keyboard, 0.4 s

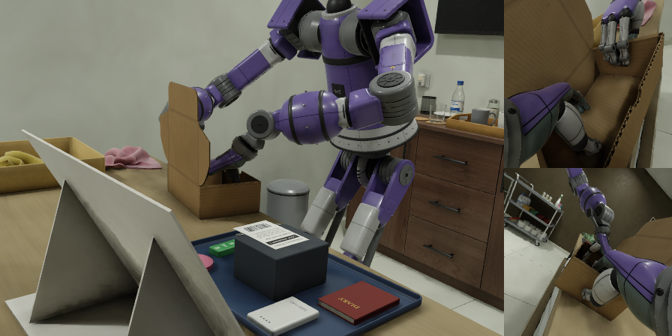R -125 380 1376, 18 92 -35, 42 -40 -81, 16, tips 15 42 122, 21 73 125, 4 73 124, -12 74 122. L -66 399 1218, -1 100 0, 100 1 -9, 63, tips 14 -7 124, 21 -84 125, 4 -86 125, -12 -87 122. Base. Camera 417, 1 25 97, 100 -4 0

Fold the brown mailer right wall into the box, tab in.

R> k2 l1 x16
